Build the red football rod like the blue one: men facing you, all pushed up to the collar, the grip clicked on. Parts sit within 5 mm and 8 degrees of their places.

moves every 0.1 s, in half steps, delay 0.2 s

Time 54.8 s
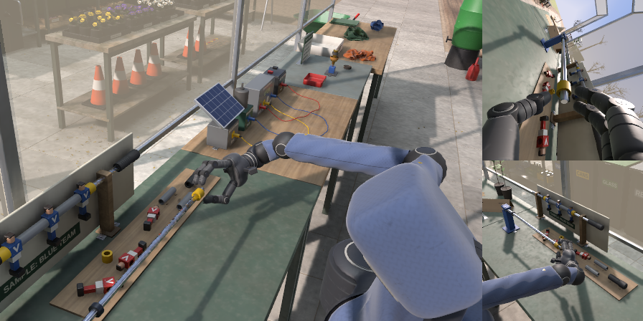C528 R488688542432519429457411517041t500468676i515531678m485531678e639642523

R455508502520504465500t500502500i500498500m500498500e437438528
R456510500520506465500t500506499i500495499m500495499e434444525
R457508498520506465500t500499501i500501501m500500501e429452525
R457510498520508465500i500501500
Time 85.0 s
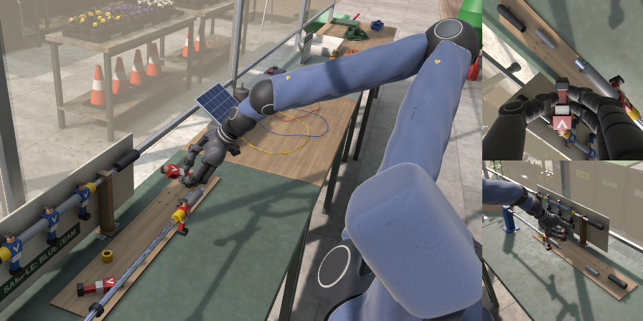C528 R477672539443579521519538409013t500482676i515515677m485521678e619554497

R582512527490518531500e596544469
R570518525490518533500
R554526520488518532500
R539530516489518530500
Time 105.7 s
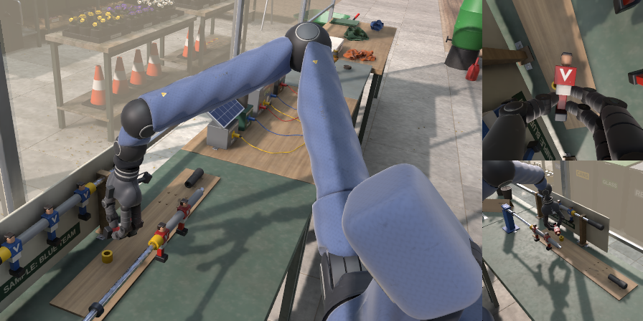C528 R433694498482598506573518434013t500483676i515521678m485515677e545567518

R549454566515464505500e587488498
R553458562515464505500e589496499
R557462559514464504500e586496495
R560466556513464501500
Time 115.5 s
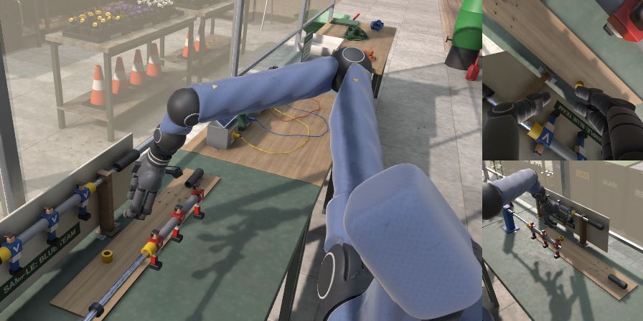C528 R440683510460590517524528407043t500467677i515532678m485532678e575582528

R476538476484534506500
R476536476486534507500
R476536476485534509500
R478536477484534506500
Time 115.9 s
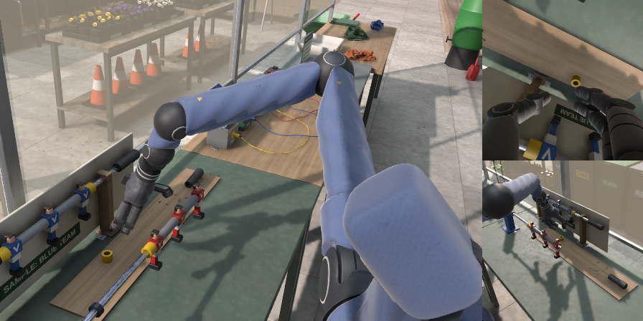C528 R434693505461591517495516401043t500467677i515532678m485532678e565586530

R477536478484532506500
R478532481487528505500
R483528484489524504500
R492522490494514504500
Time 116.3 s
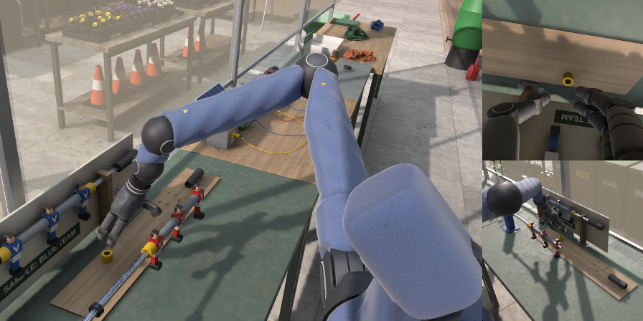C528 R428702500461591516470504405043t500467677i515532678m485532678e555588530

R495516496498506504500
R501510498
R501504498
hold
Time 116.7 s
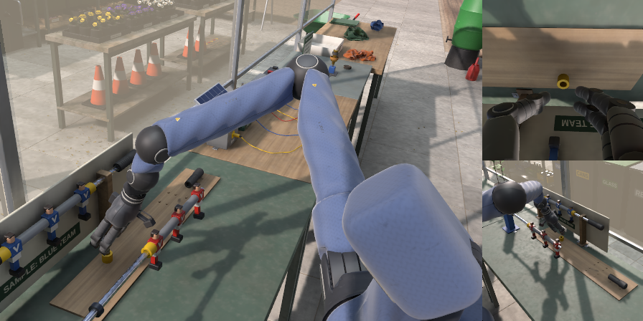C528 R426707499461591517461500408043t500467677i515532678m485532678e550590530

hold
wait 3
R503496497
hold
R503496499
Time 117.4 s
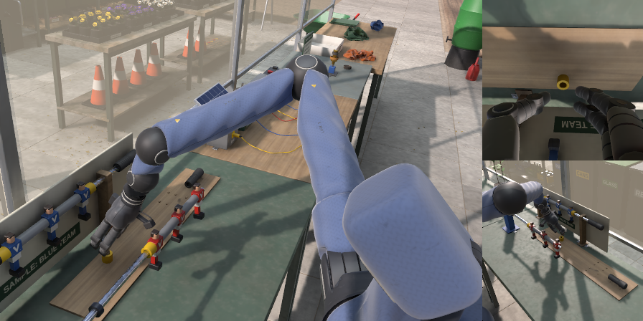C528 R426708499461590517461500408043t500467677i515532678m485532678e550590531

hold
hold
R501510498
R498524499
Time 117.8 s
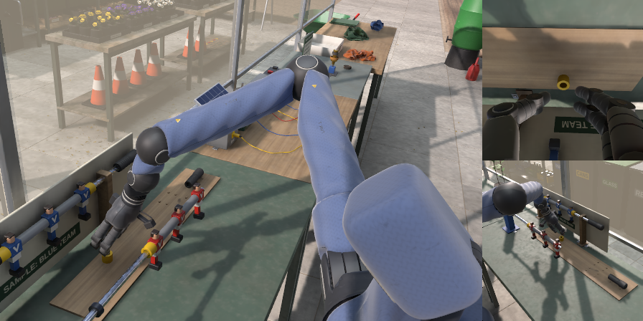C528 R426708499461591517461500408043t500467677i515532678m485532678e550590531

R497536501
R495540502
R496534500
R497524501t500504500i500496500m500496500
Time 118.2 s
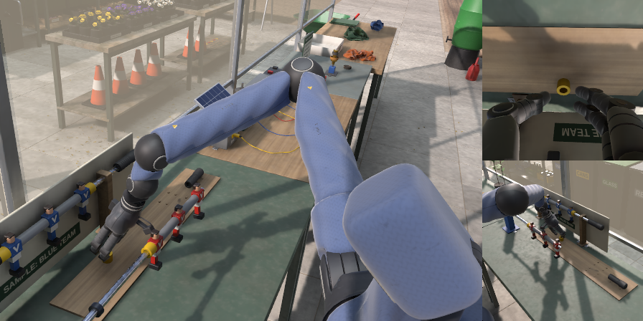C528 R425714500461591517461500408043t500467677i515532678m485532678e548592531

R498516499t500505500i500495500m500495500
R496512498t500505500i500495500m500495500
R498506499t500505500i500495500m500495500
Rt500505500i500495500m500495500
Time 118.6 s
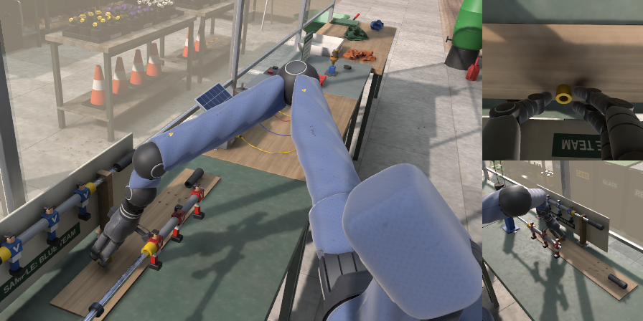C528 R424720500461591517461500408036t500470677i515528678m485528678e545594532

R501498498500500500500t500505500i500495500m500495500
R501498498t500505500i500495500m500495500
Rt500505500i500495500m500495500
Rt500501500i500494500m500499500
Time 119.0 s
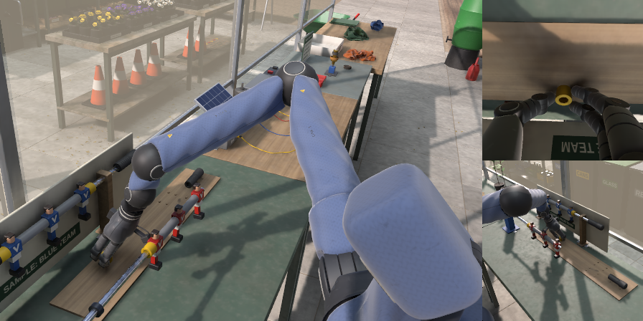C528 R424720500461591516461500408025t500476677i515525678m485523678e544595532

Rt500499500i500494500
Rt500502499i500498499m500498499
Rt500510497i500493498m500493498
Rt500517494i500488496m500488496
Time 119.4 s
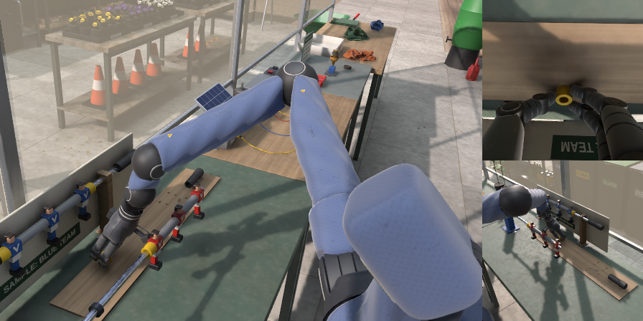C528 R424720500461591516461500408023t500477677i515523679m485522678e544595532

Rt500521491i500484494m500484494
Rt500519492i500484494
R503496499i500484494m500483494
R503484499500500500500
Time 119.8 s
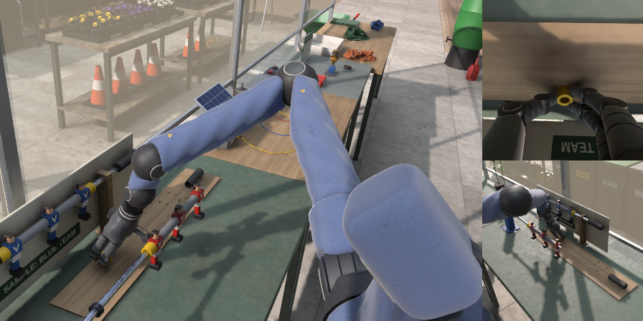C528 R424720500461591516461500408019t500480676i515522678m485521678e544595532

R502470501t500516494i500486495m500485495
R506454507497502503500t500512495i500489496m500488496e541528516
R509444513491504505500e565552527
R511450518490506507500t500514495i500488496m500487496
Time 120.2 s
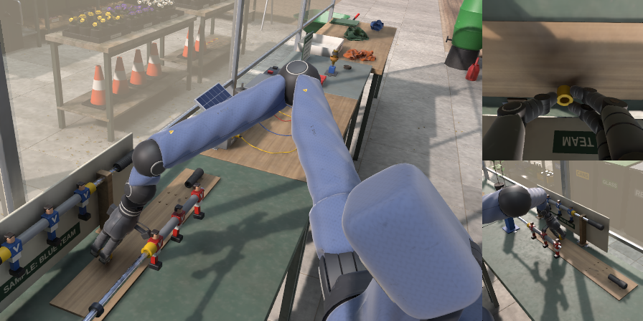C528 R424717501461591516461499408019t500480676i515522678m485521678e546594532

R510464518490506507500t500516494i500487495m500486495
R508476517490506507500t500518493i500485495m500485495e547554517
R509482515491504505500t500513495i500489496m500488496e543542513
R509482515491504505500e541524507
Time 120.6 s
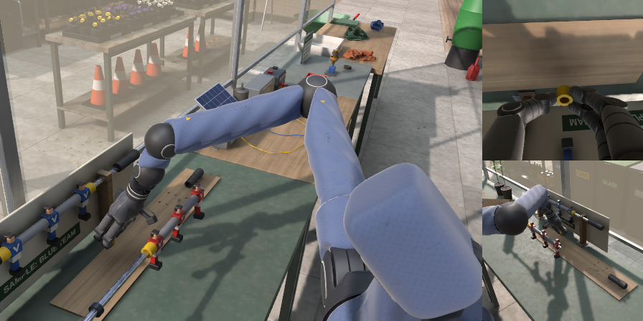C528 R426708504457590511458491410019t500480676i515522678m485521678e559605537

R509482515491506505500e540514505
R510480516489506506500e542498499
R512478521486506507500e547478493
R513474524486506507500e547460488
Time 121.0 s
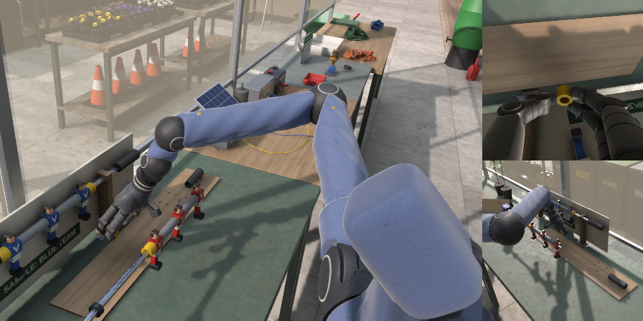C528 R428705508454588505455482413019t500480676i515522678m485521678e567610538

R515474525486506507500e544454485
R518474528483506508500e547446479
R525470538478508510500e559448476
R530466545473510512500t500515495i500487496m500487496e567466478
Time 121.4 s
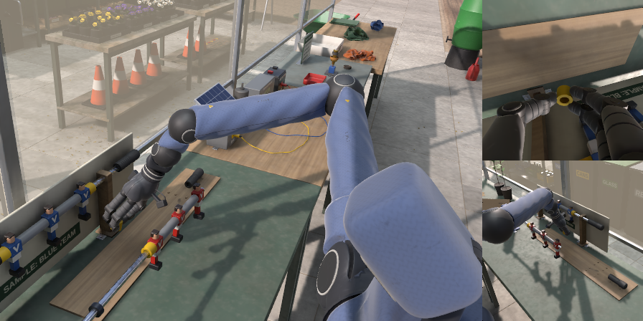C528 R430701513450587499453472416019t500480676i515522678m485521678e577602536

R539464550468508512500t500514495i500488496m500488496
R544466553466508511500
R549470557466508511500t500516493i500487495m500486495
R554476555465506510500t500515494i500488496m500487496
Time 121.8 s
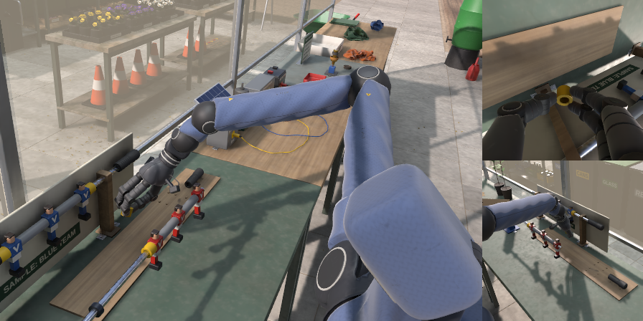C528 R437694523442580484451450429019t500480676i515522678m485521678e591593531

R558480555464504512500t500516494i500487496
R561484554465502510500t500513495i500489496m500488496
R565488551465502510500t500515494i500487495m500487495
R566488548464502508500t500517493i500486495m500485495
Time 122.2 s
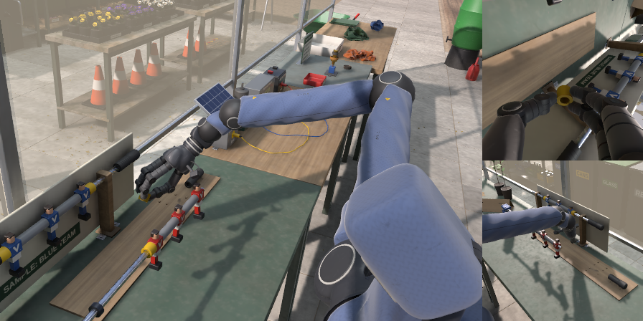C528 R448689535435569467453430447019t500480676i515522678m485521678e606595528

R567490541464500508500t500519492i500485494m500484494
R567494537464498506500
R567498532463498505500
R567500526463498505500
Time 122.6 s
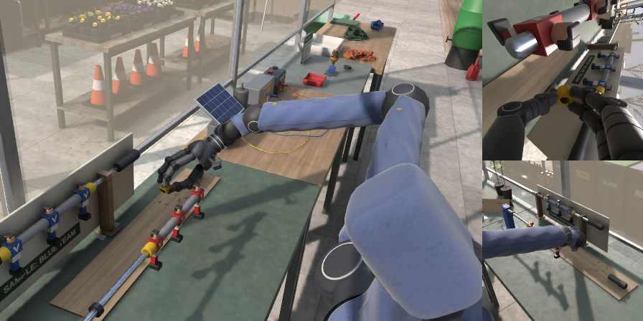C528 R462687545431554451457416468019t500480676i515521678m485521678e617601526

R569502523463496503500
R569502518463496503500e524566504
R566504515464496501500e517562506
R564504514466494502500e515566505
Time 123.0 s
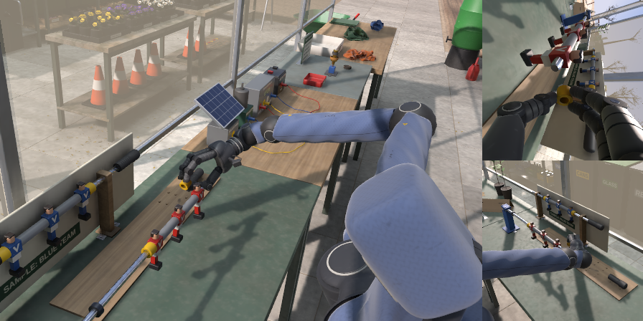C528 R477687551431536438460409491019t500480676i515521678m485520678e625613526

R555504510471494502500e514568504
R544504505476494500500e514572504
R524500496485496500500e507552503
R508498488
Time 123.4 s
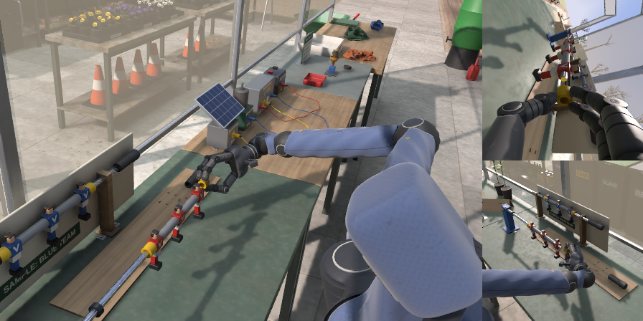C528 R490688554433520429461409511019t500480676i515521678m485520678e631625526

R500498487498498499500t500515494i500488496m500487496
R498496490t500513495i500490497m500489496
hold
R499498497
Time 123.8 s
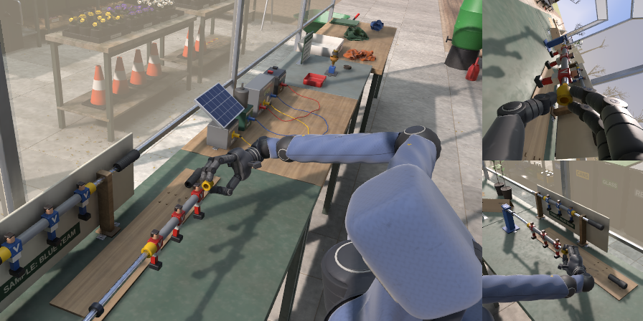C528 R492688552434516427461409515019t500480676i515521678m485521678e633630525

hold
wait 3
R497496497
hold
hold
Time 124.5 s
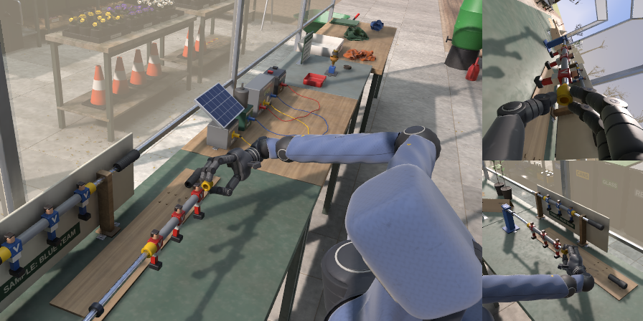C528 R492688552434516427461409515019t500480676i515522678m485521678e633630525

hold
R496498489497500501500
R491498481
R490496474497500501500
R492496470
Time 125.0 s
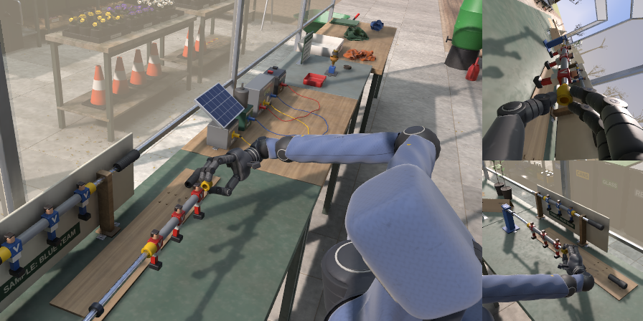C528 R491688551434516426461409516019t500480676i515522678m485521678e633631525

R490496465
R484496458
R480496443
R475498429
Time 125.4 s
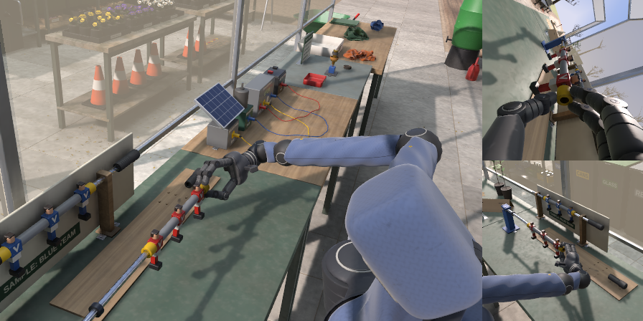C528 R489688545434514426461409517019t500480676i515522678m485521678e634631525

R472498421
R472496421i500489496m500488496
R472496421
R472498421t500515495i500487496m500487496
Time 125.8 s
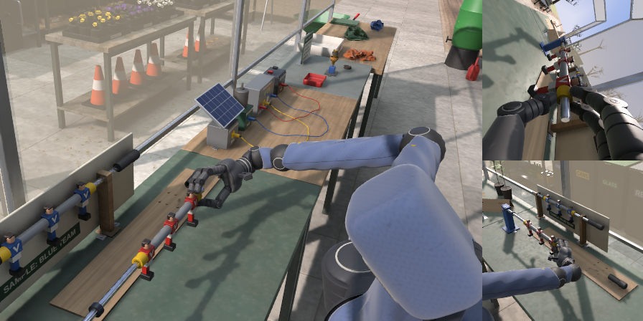C528 R484688531434514426461409517019t500480676i515522678m485521678e636630524

R472498421t500514495i500488496
R474496422t500516493i500487495m500486495
R475496425t500513495i500489496m500488496
R476498432t500514495
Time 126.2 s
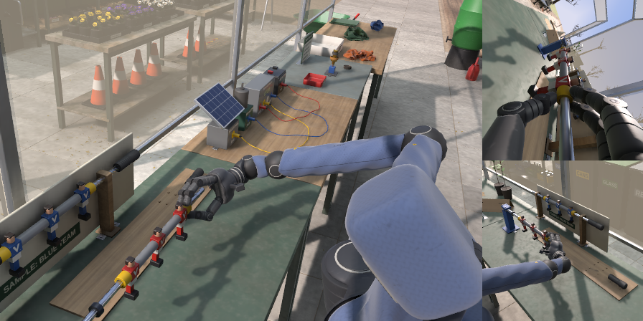C528 R478688515434514426461409517019t500480676i515521678m485521678e636629523

R482498448t500516494i500487495m500486495
R490496465t500518493i500485495m500485495
R493496477t500513495i500489496m500488496
R496496480
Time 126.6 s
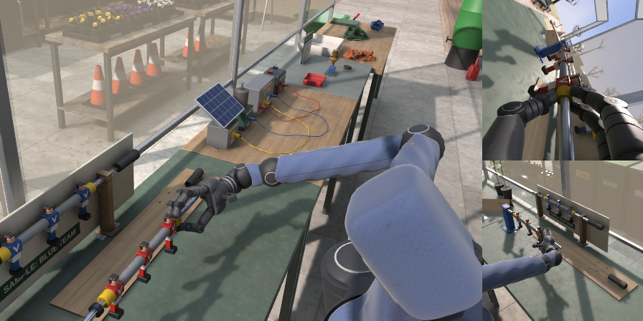C528 R473688501434514426461409517019t500480676i515521678m485521678e634629524

R497498488
Rt500514495
Rt500516494i500487496m500486495
Rt500518493i500485495m500484495
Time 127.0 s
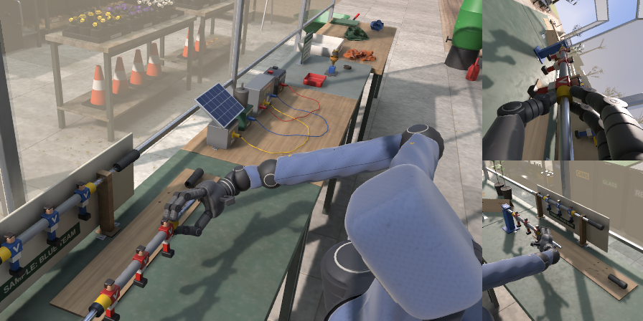C528 R472688498434514426461409517019t500480676i515522678m485521678e634629524

Rt500514495i500488496m500488496
R501496494t500505499i500496499m500496499
Rt500499500i500501500m500501500
Rt500498500i500502500m500502500
R501496494t500497500i500503500m500503500
Rt500496500i500504500m500504500
R504496500t500495500
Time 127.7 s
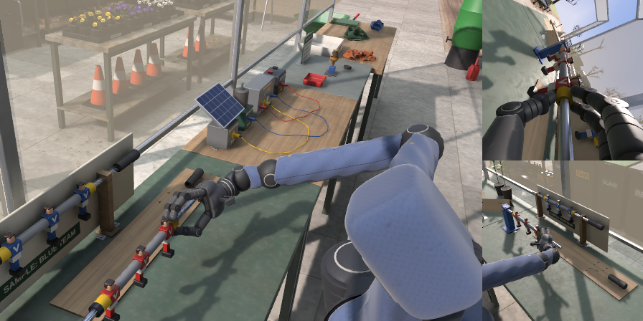C528 R472688497434514426461409517023t500477677i515523678m485523678e634629524

R512492499t500490500i500508500m500508500
R522486501501500498500
R533474515504500491500i500505500
R538462537506502483500
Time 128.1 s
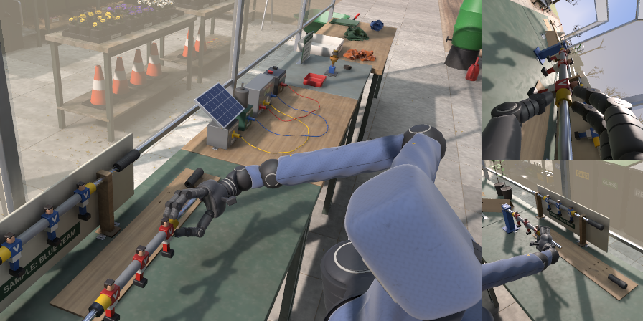C528 R473687497434515426461410517037t500470677i515529678m485529678e635628524

R532452565509502476500
R523450585512504468500
R514454590513504466500
R509458586512506468500e471440502
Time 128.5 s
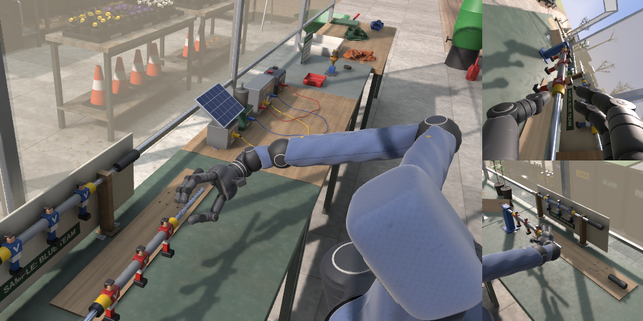C528 R480681506435525428451414514044t500466677i515532678m485532678e640619519

R508468578511506470500
R507478576511506472500
R503486572512508475500
R499494570512508475500
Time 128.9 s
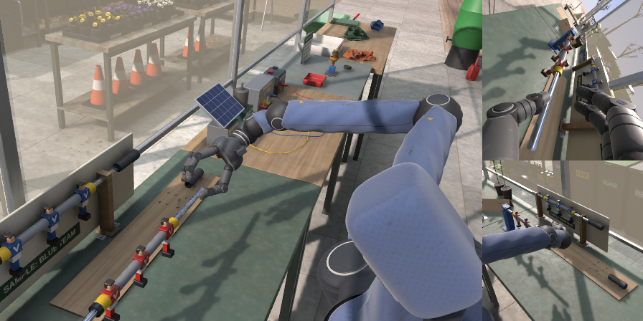C528 R483672526441548434431428509044t500466677i515533678m485532678e636604518

R499500570512508475500
R497508569511508476500
R495514568513508477500
R493520569513510477500
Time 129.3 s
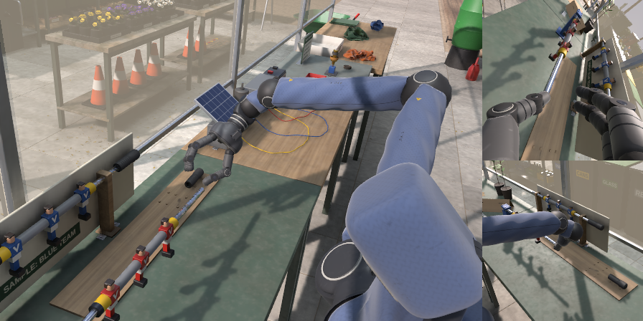C528 R483672542448562442420441509044t500466677i515533678m485532678e624589518

R491524568513510475500
R492528567513510475500e410460510
R490528566514512478500e411468508
R491528568514512478500
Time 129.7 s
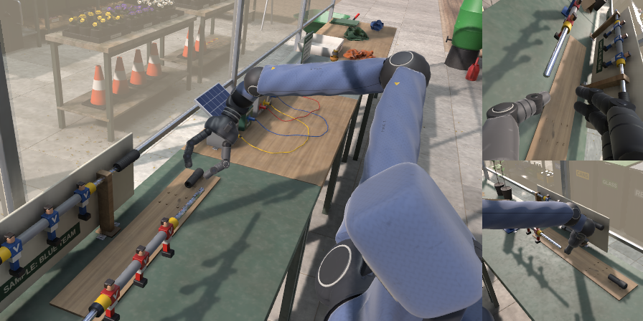C528 R482677558457575451411455510044t500466677i515533678m485532678e608579520

R491530568514512478500
R491532568516512479500
R491532568518512480500
R492530567518512480500
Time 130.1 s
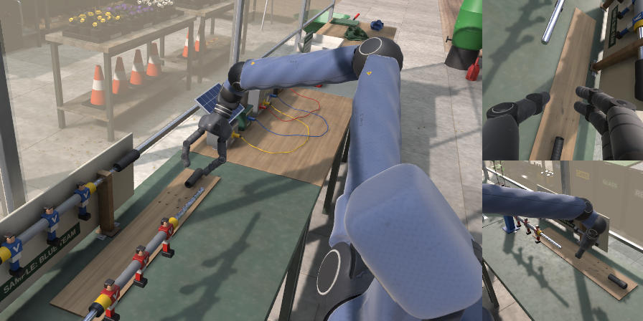C528 R480685573466586461406469514044t500466677i515533678m485532678e590572521

R491530564516512479500
R490532566518512480500
R488534569520512480500e417532519
R489534568520514480500e425548525
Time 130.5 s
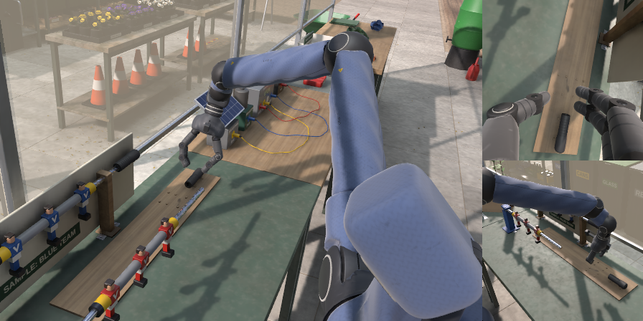C528 R478691586476593472404481519044t500466677i515533678m485532678e572571522

R490534566520514480500e428556527
R491534564519512482500e427560524
R492532562519512482500e426558519
R491532558520510485500e426558517
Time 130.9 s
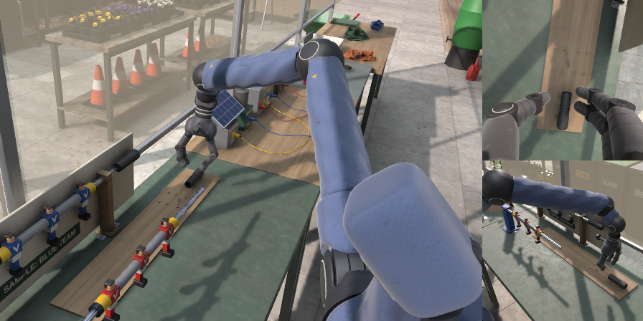C528 R475700603490599488404493527044t500466677i515533678m485532678e556578526

R494526543517508488500e443550514
R499522522
R501514507505502498500
R503506499
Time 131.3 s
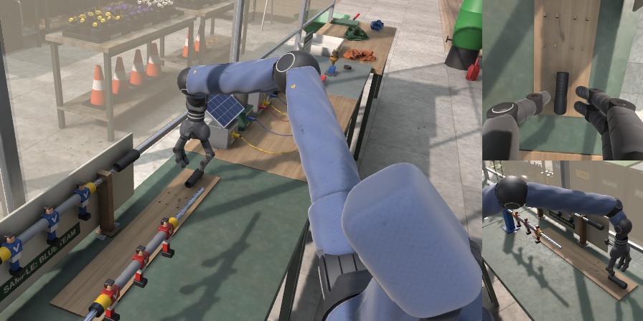C528 R473708614500600499406500533044t500466677i515533678m485532678e544587528

R502500496
hold
hold
hold
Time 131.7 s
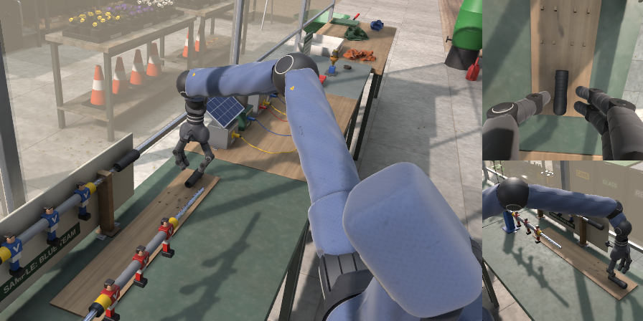C528 R473710615500600500406500534044t500466677i515533678m485532678e543589529

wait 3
R504496495
hold
hold
R503498497
R504510495
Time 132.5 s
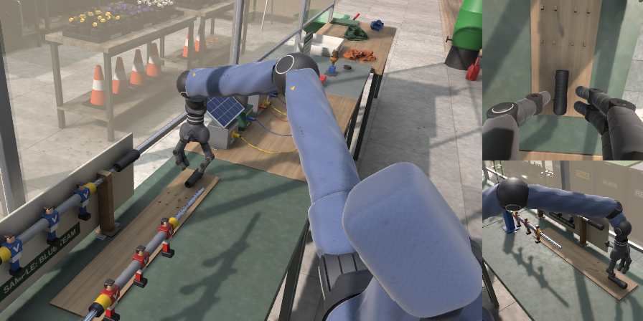C528 R473710615500600500406500534044t500466677i515533678m485532678e543589529

R507526494t500505500i500495500m500495500
R507542494m500494500
R506550496t500505500i500495500
R504540495t500505500i500495500m500494500
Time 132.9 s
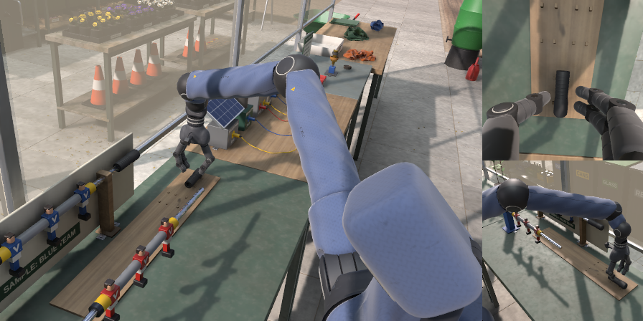C528 R474713615500600500406500534043t500467677i515532678m485532678e544590530

R502524495t500505500i500495500m500494500
R502508496t500505500i500495500m500494500
Rt500502500i500495500m500498500
Rt500507498i500495499m500495499
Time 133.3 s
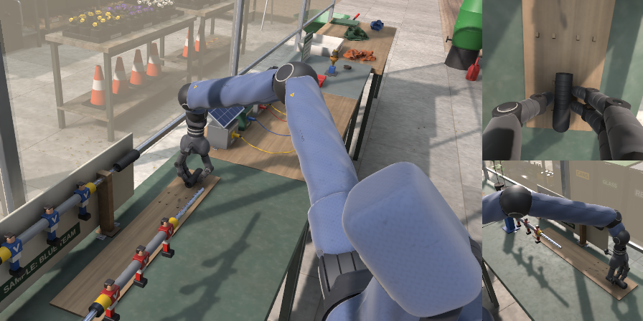C528 R474722614500600500406500534029t500474677i515525678m485524678e544595532

Rt500521491i500485494m500484494
Rt500533483i500475489m500474488
Rt500536481i500471487m500470486
hold
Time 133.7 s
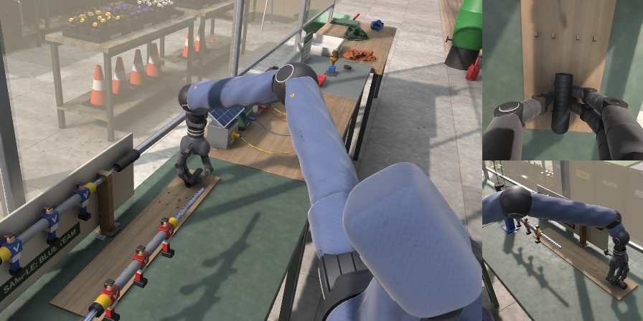C528 R474722615500600500406500534024t500476676i515523678m485523678e544596532

Rm500471487
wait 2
R502482495
R504464491
R509444476e501466487
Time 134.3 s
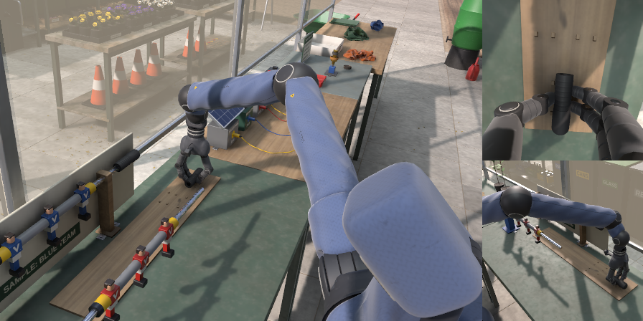C528 R474722615500600500406500534022t500478675i515522678m485522678e544596532

R516436455e513440477
R522440437497500501500e524436476
R526454428e537452482
R528462425
